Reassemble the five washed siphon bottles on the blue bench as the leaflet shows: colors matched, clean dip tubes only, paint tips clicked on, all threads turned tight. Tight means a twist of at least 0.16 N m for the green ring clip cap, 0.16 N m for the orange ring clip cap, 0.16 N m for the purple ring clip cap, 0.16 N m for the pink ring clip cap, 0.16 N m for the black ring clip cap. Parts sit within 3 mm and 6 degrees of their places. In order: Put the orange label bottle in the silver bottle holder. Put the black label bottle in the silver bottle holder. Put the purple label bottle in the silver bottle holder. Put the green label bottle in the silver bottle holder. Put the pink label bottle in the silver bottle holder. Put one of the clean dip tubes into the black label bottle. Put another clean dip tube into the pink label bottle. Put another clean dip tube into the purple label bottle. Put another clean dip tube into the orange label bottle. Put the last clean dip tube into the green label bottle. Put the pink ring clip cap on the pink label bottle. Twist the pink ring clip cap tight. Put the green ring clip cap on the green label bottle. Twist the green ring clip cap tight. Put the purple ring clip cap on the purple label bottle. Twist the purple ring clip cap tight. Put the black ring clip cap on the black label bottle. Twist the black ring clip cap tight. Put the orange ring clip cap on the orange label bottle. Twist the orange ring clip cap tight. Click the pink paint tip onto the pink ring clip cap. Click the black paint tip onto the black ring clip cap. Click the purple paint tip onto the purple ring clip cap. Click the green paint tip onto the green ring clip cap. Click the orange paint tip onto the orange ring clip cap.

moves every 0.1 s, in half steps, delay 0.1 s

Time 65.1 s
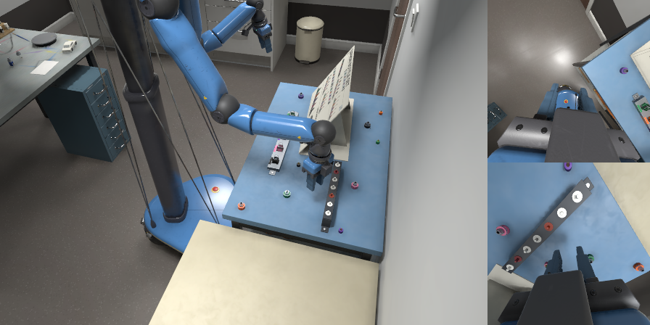C545 R553734451499600501421500439030e479675487 L521712650523597511544500410041e441686611

R532498416498522499500
R528500427498520499500
R519506448498514499500
R512510469498508499500
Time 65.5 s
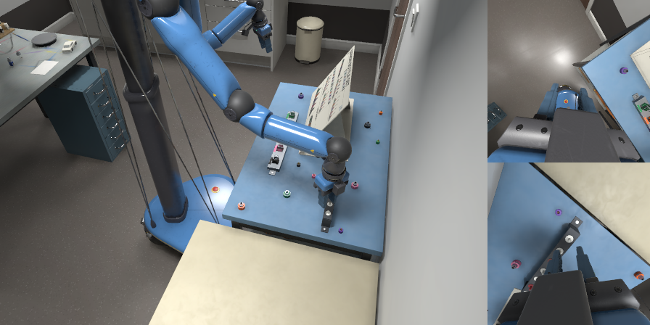C545 R560734433499600500412500453030e492662473 L521712650522597511544500410041e441686611

R506506487
hold
hold
R497514500500500500500
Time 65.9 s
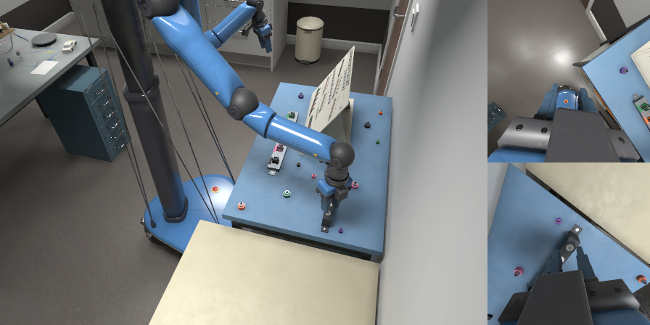C545 R561735431500600500411500454030e494660472 L521712650522597511544500410041e441686611

R497526497
R497526497
R500520500
R499512502
